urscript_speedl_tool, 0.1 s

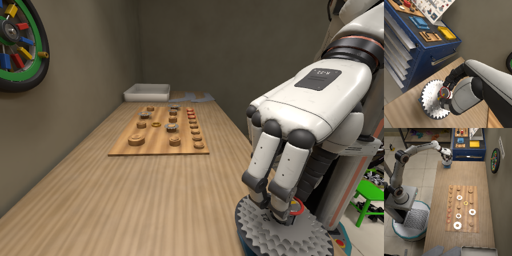R 148 187 194, 0 100 0, -90 0 -44, 35, tips 21 38 177, 34 94 179, 9 94 178, -14 61 79, -31 60 72. Base. Camera 319, 1 39 92, 100 -3 0

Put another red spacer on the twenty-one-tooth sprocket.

speedl(in_tool([0.000, 0.001, 0.015, 0.00, 0.00, 0.00]), a=5)
rq_move(217)
set_thumb([0.000, 0.000, 0.000])
set_index([0.000, 0.000, 0.000])
set_middle([0.000, 0.000, 0.000])
set_ring([0.000, 0.000, 0.000])
set_little([0.000, 0.000, 0.000])
set_base([0.000, 0.000, 0.00])
